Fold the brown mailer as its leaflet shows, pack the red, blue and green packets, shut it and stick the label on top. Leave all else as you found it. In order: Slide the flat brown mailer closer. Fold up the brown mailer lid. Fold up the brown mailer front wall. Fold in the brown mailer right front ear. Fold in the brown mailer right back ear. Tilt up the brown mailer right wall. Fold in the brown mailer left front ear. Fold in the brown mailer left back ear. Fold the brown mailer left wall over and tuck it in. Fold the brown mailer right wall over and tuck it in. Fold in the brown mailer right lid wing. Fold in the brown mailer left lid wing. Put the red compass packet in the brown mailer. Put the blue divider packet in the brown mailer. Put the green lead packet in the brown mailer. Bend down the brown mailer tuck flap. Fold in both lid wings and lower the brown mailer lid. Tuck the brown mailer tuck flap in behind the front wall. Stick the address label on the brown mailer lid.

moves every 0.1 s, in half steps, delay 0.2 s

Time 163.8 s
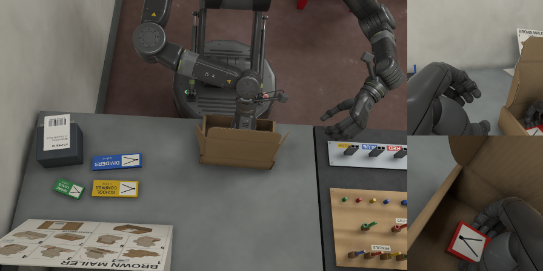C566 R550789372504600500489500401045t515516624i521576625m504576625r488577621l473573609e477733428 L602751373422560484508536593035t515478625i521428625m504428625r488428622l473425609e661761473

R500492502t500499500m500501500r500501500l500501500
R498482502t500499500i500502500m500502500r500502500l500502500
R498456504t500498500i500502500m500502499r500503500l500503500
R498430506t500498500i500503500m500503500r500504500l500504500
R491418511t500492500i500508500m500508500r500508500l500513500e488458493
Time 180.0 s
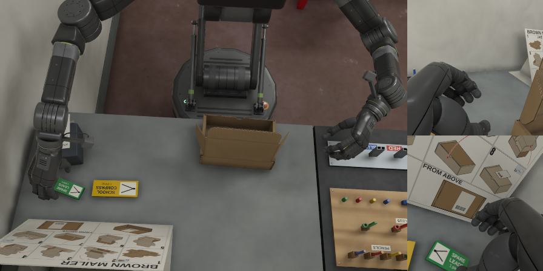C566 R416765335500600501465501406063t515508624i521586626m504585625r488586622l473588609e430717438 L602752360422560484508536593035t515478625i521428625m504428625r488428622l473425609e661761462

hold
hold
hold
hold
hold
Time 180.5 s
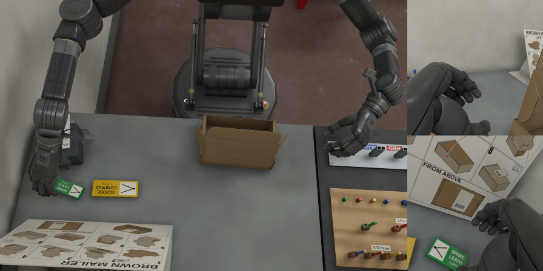C566 R416765336500600501465501406063t515508624i521586626m504585625r488586622l473588609e431717437 L602751361422560484508536593035t515478625i521428625m504428625r488428622l473425609e661761461

R500500502
R502516500
R500532500
R500546502
R500550502
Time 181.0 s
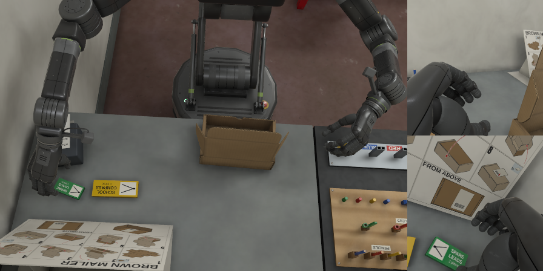C566 R416766336500600500465500406063t515508624i521586626m504585625r488586622l473588609e431717438 L602751361422560484508536593035t515478625i521428625m504428625r488428622l473425609e661761462

R502536500
R500514500
R500500502
hold
hold
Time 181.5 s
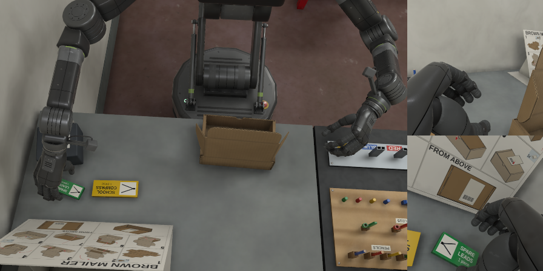C566 R416776336500600500465500406063t515508624i521586626m504585625r488586622l473588609e432722437 L602751361422560484508536593035t515478625i521428625m504428625r488428622l473425609e661761462

hold
R500514504
R500534504
R500552504
R500554504
R498544504
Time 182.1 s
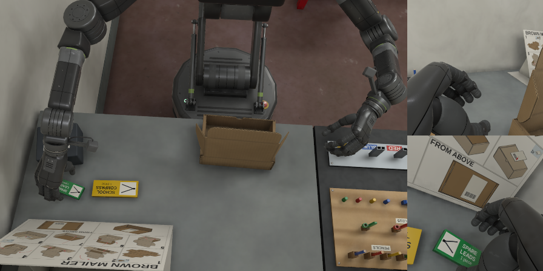C566 R416780336500600500465500406063t515508624i521586626m504585625r488586622l473588609e432724437 L602751361422560484508536593035t515478625i521428625m504428625r488428622l473425609e661761462

R500528502
R500510502
hold
hold
Rt500506500i500495500m500494500r500495500l500494500
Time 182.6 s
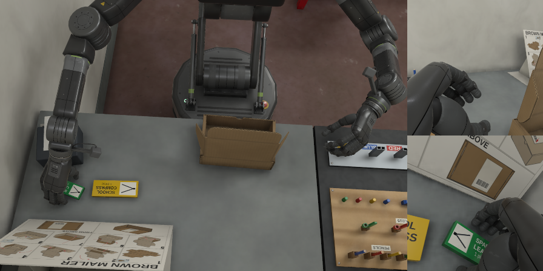C566 R416790336500600500465500406063t515508624i521586626m504585625r488586622l473588609e434728436 L602751361422560484508536593035t515478625i521428625m504428625r488428622l473425609e661761462

Rt500512500i500490500m500489500r500489500l500489500
Rt500512500i500489500m500488500r500488500l500489500
Rt499511500i500488500m500488500r500488500l500489500
Rt499509500i500489500m500495500r500494500l500496500
R502500502t500498500i500493500m499500500r500494500l500496500
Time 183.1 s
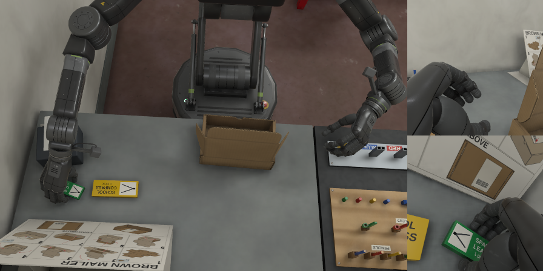C566 R416790337500600500465500406042t516519624i521577626m504574625r488575622l473576609e434728436 L602751361422560484508536593035t515478625i521428625m504428625r488428622l473425609e661761462

Rt500501499i499498499m500499499r500498499l500495500
Rt501507498i499496498m500497499r500498499
Rt501515497i499495498m500496499r500498499l500497500
Rt501516497i500493499m500496499r500499500
R500494502m500496499
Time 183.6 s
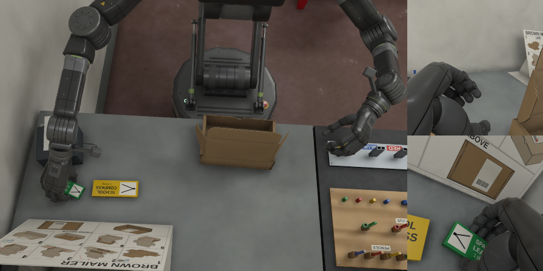C566 R416790337500600500465500406036t516520624i521571625m504571625r488570622l473568609e434728436 L602751361422560484508536593035t515478625i521428625m504428625r488428622l473425609e661761462

R500488502t500513498i500492499m500495499
R500470502r500498499
R500448502
R500434502e488468505
R502436500e492468503
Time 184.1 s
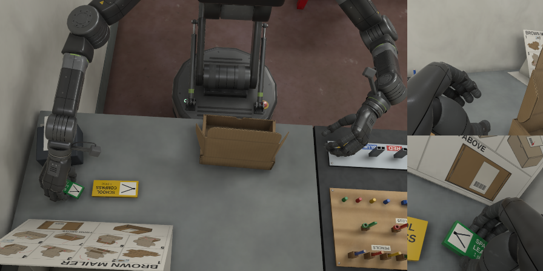C566 R416788337500600500465500406035t516521624i521571625m504571625r487570622l473568609e434727437 L602751361422560484508536593035t515478625i521428625m504428625r488428622l473425609e661761462

R500452502
R502476502
R502490502
Rt499514497r500499500
hold
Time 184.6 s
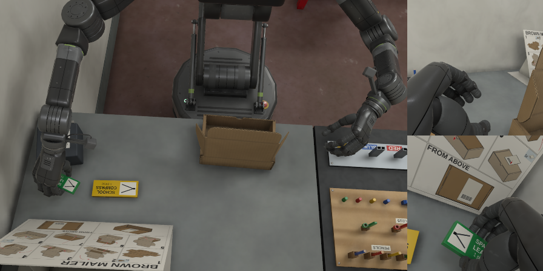C566 R416775337500600500465500406035t516521624i521571625m504571625r487570621l473568609e431721438 L602751361422560484508536593035t515478625i521428625m504428625r488428622l473425609e661761462

R500498502
hold
R511494509
R529488520500498500500
R551480536500496500500
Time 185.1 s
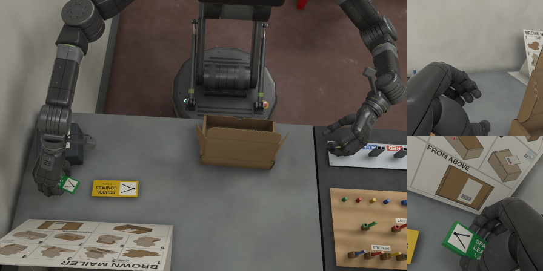C566 R416775337500600500465500406035t515521624i521571625m504571625r487570621l473568609e431721438 L602751361422560484508536593035t515478625i521428625m504428625r488428622l473425609e661761462

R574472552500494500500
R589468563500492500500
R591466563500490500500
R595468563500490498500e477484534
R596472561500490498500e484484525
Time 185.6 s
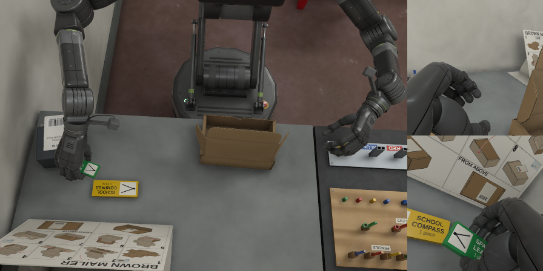C566 R433769348499600500470500405035t515521624i521571625m504571625r487570621l473568609e423720448 L602751361422560484508536593035t515478625i521428625m504428625r488428622l473425609e661761462

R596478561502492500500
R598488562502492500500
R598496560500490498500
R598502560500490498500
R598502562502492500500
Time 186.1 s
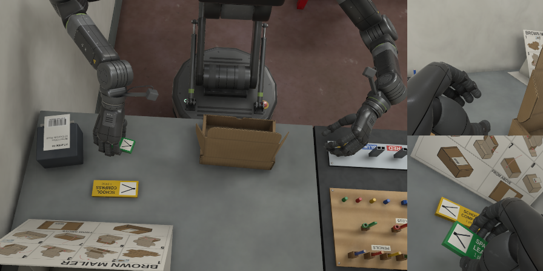C566 R458764364499600500477499403035t515521624i521571625m504571625r487570621l473568609e419717454 L602751361422560484508536593035t515478625i521428625m504428625r488428622l473425609e660761462

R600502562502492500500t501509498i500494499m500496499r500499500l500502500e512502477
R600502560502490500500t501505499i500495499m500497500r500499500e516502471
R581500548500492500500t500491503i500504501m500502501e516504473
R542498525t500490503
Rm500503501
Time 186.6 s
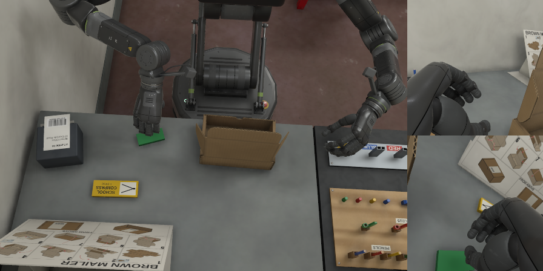C566 R483765380499600500486500401011t515537621i521561624m504564624r487569621l473570609e421719451 L602751361422560484508536593035t515478625i521428625m504428625r488428622l473425609e661761461

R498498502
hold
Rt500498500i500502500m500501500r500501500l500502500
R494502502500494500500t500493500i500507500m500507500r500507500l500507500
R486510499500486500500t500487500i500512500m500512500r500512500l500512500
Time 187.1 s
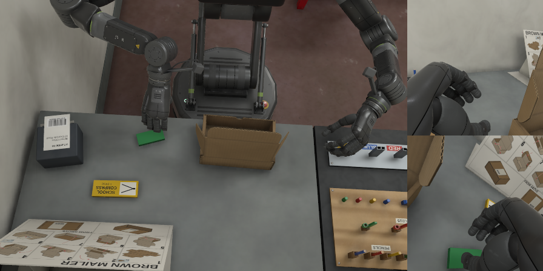C566 R486765382500600500486500401026t515526624i521567625m504568625r487568621l473570609e422719449 L602751361422560484508536593035t515478625i521428625m504428625r488428622l473425609e661761461

R476520498500476500500t500484500i500516500m500516500r500516500l500513500
R468528500500468500500
R462532499500462498500t500493500
R462532497500460498500l500503500
R468538498500466498500l500503500
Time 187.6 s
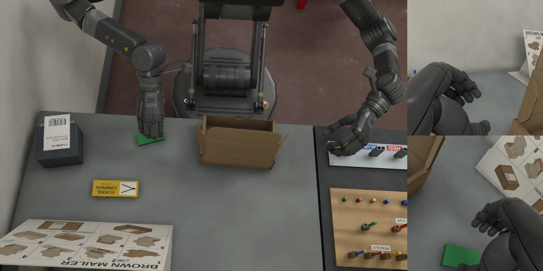C566 R481770381499600500506500400059t515510624i521584625m504584625r487585621l473585609e419719455 L602751361422560484508536593035t515478625i521428625m504428625r488428622l473425609e661761461

R476546500498476500500
R486556501500486500500
R496558502500494500500
R500550502
R500536502
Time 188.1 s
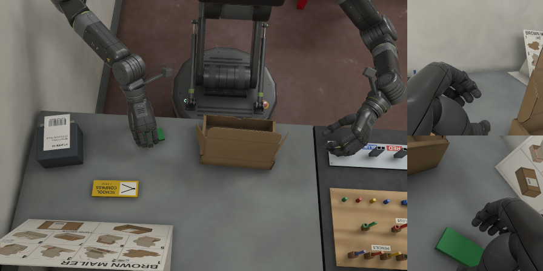C566 R475783380500600500529500404062t515508624i521585625m504585625r487586621l472588609e415721462 L602751361422560484508536593035t515478625i521428625m504428625r488428622l473425609e661761461

R502520502
hold
R500500502
hold
hold
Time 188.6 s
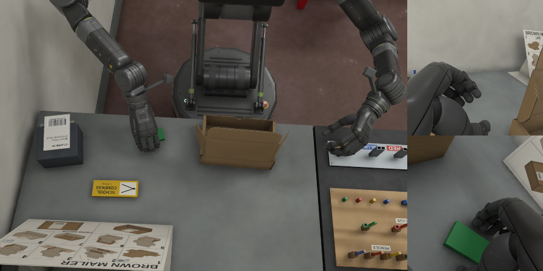C566 R475790380500600500529500404062t515508624i521585625m504585625r487586621l473588609e416725461 L602751361422560484508536593035t515478625i521428625m504428625r488428622l473425609e661761461

hold
hold
R498500502
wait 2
Rt500502500i500498500m500499500r500499500
Rt500508500i500492500m500493500r500493500l500494500
Rt500513500i500487500m500488500r500488500l500489500
Rt500512500i500488500m500488500r500488500l500490499
Rt500511500i500489500m500488500r500488500l500491499
Rt500510500i500496500m500495500r500495500l500495500
Rt500498500i500501500m500495500r500495500l500494500
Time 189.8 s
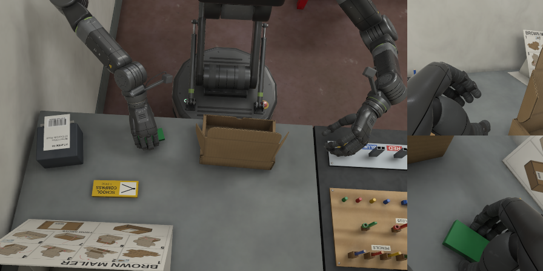C566 R474790381500600500529500404046t515516624i521576625m504577625r487577621l473580610e416724462 L602751361422560484508536593035t515478625i521428625m504428625r488428622l473425609e661761461

Rt500504499i500498500m500500499r500499500l500494500
Rt501511498i500493499m500498499
Rt501520496i500490498m500497499r500498500
Rm500496499
Rt500519496i500488498m500493499r501497499l500498500
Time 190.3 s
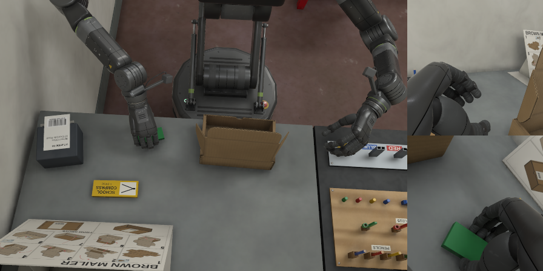C566 R474790380500600500529500404037t515518625i521571625m504571625r487570622l473569609e416724462 L602751361422560484508536593035t515478625i521428625m504428625r488428622l473425609e661761461

Rr501496499
R502492502
R502482504r500497499e498486500
R500460502
R500440500
R502436500
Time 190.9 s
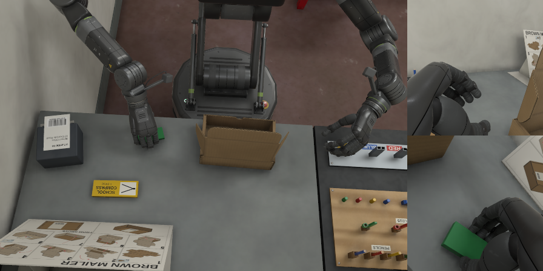C566 R475789381500600500529500404034t516521625i521570626m504570625r488570622l473566609e416723462 L602751361422560484508536593035t515478625i521428625m504428625r488428622l473425609e661761461

R502444502
R500464502
R500482502
hold
R500498502
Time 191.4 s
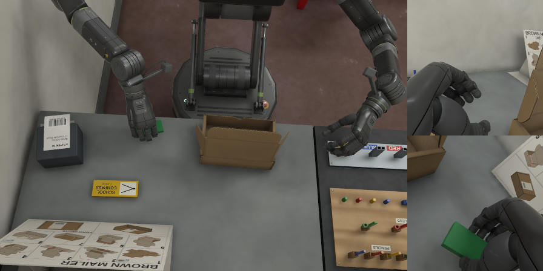C566 R475775381500600500529500404034t516520625i521570626m504570625r487569621l473566609e415719463 L602751361422560484508536593035t515478625i521428625m504428625r488428622l473425609e660761461

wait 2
R515488509500506500500
R533478519500512500500
R554466528500520500500
R570462535500526500500
R582468530500526500500
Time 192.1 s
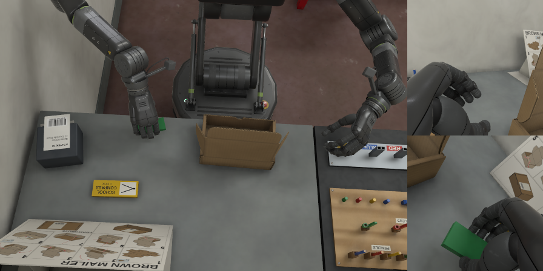C566 R478773382500600500525500403034t516520625i521570626m504570625r487569621l473566609e415719462 L602751361422560484508536593035t515478625i521428625m504428625r488428622l473425609e660761461

R588480525500524502500e542506423
R591490515500522502500e555506412
R594494509500518500500
R592496501500514500500t499519495i499489497r500498500
R593498495500510500500
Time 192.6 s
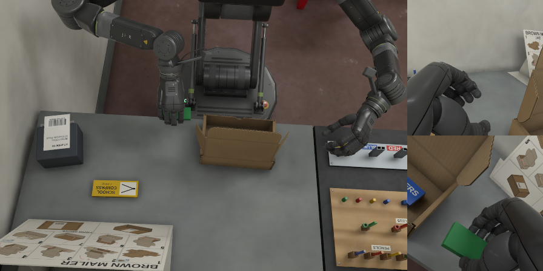C566 R499767389500600500503500400034t516520625i521570626m504570625r487569621l473566609e425720445 L602751361422560484508536593035t515478625i521428625m504428625r488428622l473425609e661761461

R593500489500508500500
R593500485500506500500e589506435
R588502481500504500500e586502444
R580502474500504500500e584502454
R569506461e575506466
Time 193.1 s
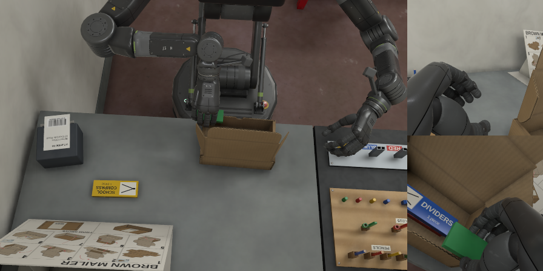C566 R523767387500600500493500400034t515520624i521569626m504570625r487570622l473566609e447724425 L602751361422560484508536593035t515478625i521428625m504428625r488428622l473425609e661761461

R558512450e562506475
R544526451e549512484
R531538460498500498500e537518491
R514546477
R503550492
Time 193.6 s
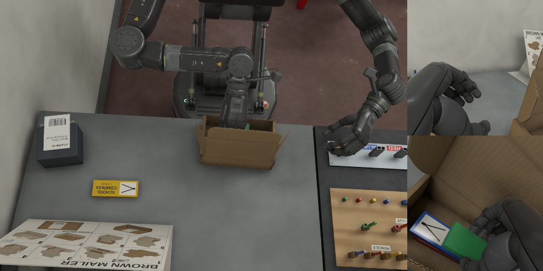C566 R541770376499600501491501400034t515520624i521569626m504570625r487570622l473566609e465725417 L602751361422560484508536593035t515478625i521428625m504428625r488428622l473425609e661761461

R496544500
R498528502
R498514502
R498506502
hold
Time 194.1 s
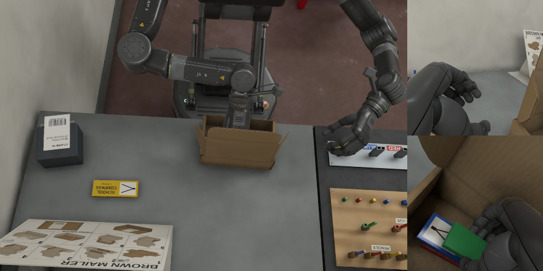C566 R543782373500600500491500400034t515520624i521569626m504570625r487570622l473566609e468731417 L602751361422560484508536593035t515478625i521428625m504428625r488428622l473425609e661761461

R498500502
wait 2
Rt500510498i500495499m500497499r500498500
R498496502t500501500i500500501m500500501r500501500
R498492502t500499500i500501500m500501500l500501500
R498482504t500499500i500502500m500502500r500502500l500502500
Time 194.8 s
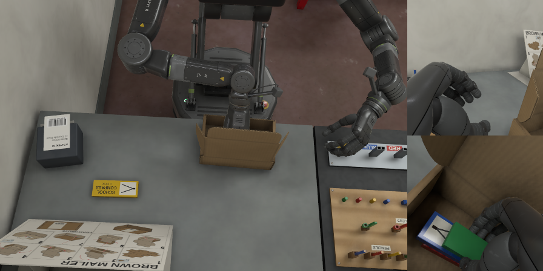C566 R543783373500600500491500400035t515520624i521570626m504570625r487570622l473566609e468732417 L602751361422560484508536593035t515478625i521428625m504428625r488428622l473425609e661761461

R500458506t500498500i500502499m500502499r500502500l500503500
R499432510498500500500t500498500i500503500m500503500r500503500l500504500e499464492
R497424516488500501500t500493500i500509500m500509500r500510500l500513500e494460494
R494434522480500502500t500489500i500514500m500513500r500513500l500519500e490468497
R492448523470498502500t500485500i500517500m500517500r501515500l500520499
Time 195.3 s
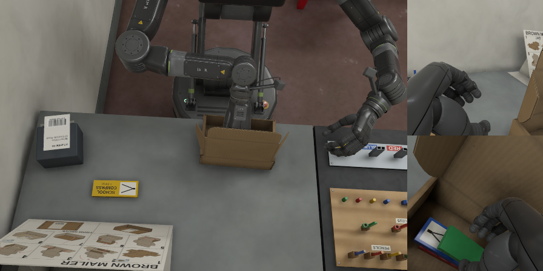C566 R543775374500600499491499400041t515517624i521573626m504573625r487573622l473569609e467728417 L602751361422560484508536593035t515478625i521428625m504428625r488428622l473425609e661761461

R490456525464498503500t500487500i500514500m500514500r500514499l500515498
R488460527462498503500t500493500
R488460525462498503500l500503499
R490462525462498503500r500502500e498486498
R492462523462498503500
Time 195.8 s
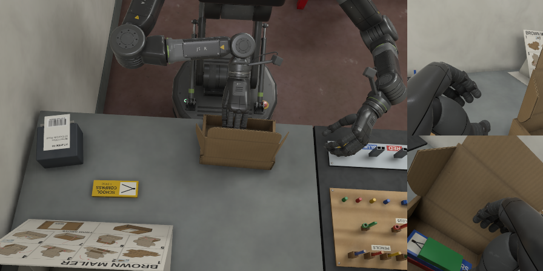C566 R541760379498595469493469405078t515500624i521593626m504593626r487593621l473593608e464723417 L602751361422560484508536593035t515478625i521428625m504428625r488428622l473425609e661761462

R495460510462498503500
R496458496460498503500
R499460484460498503500
R500458478462498503500e506482496
R500458476462498501500e506474494
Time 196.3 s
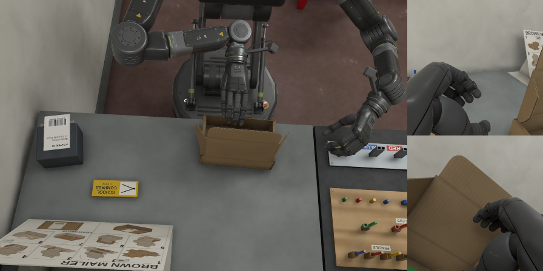C566 R540749380497578437496437422079t515500625i521594626m504594626r487595621l472595607e464720416 L602751361422560484508536593035t515478625i521428625m504428625r488428622l473425609e661761461

R500458474460498501500
R500458474460498501500
R502458474462498501500
R500464468464498501500
R501472462470498502500e506488498
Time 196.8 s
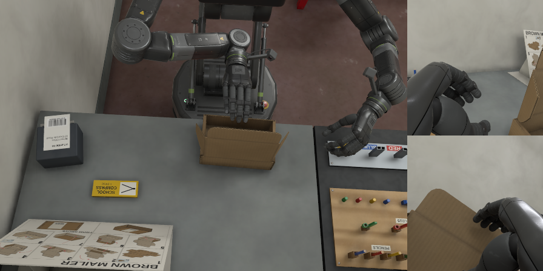C566 R540738373497554416498416446079t515500625i521594626m504594626r487595621l472595607e466715415 L602751361422560484508536593035t515478625i521428625m504428625r488428622l473425609e661761461

R500484450482498501500e506488498
R500496444492500499500e504496498
R497514458
R499522484
R499526512
